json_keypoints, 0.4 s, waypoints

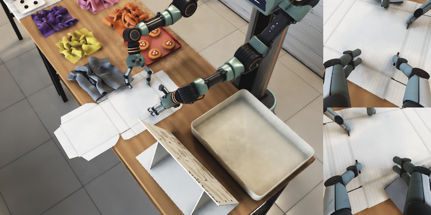R 671 -98 821, 29 58 -76, 93 -34 10, 71, tips 0 -44 145, 12 44 146, -12 45 146. L 674 56 821, 29 -58 -76, -94 -34 -10, 71, tips 0 44 145, 12 -44 147, -12 -44 147. Base. Camera 1172 825 2133, -32 -47 -82, -80 59 -3
{"right": {"points": [635.5, -167.2, 912.3, 628.0, -82.0, 816.6, 713.4, -113.1, 825.7], "thumb": [0.0, -44.3, 145.1], "index": [11.5, 43.7, 146.4], "middle": [-11.5, 44.6, 146.3]}, "left": {"points": [639.2, 125.5, 912.7, 631.5, 40.7, 816.7, 717.0, 71.5, 826.0], "thumb": [0.0, 44.4, 145.3], "index": [11.5, -44.0, 146.7], "middle": [-11.5, -44.2, 146.6]}, "base": [0.0, 0.0, 0.000]}

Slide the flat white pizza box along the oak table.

{"right": {"points": [614.9, -160.4, 909.6, 606.0, -75.0, 813.7, 693.2, -106.6, 822.7], "thumb": [0.0, -46.2, 146.0], "index": [11.5, 44.1, 146.5], "middle": [-11.5, 44.1, 146.5]}, "left": {"points": [617.0, 131.9, 910.3, 609.0, 46.7, 814.1, 696.0, 78.9, 823.6], "thumb": [0.0, 45.6, 145.4], "index": [11.5, -44.6, 146.5], "middle": [-11.5, -44.6, 146.5]}, "base": [-0.2, 0.2, 0.000]}
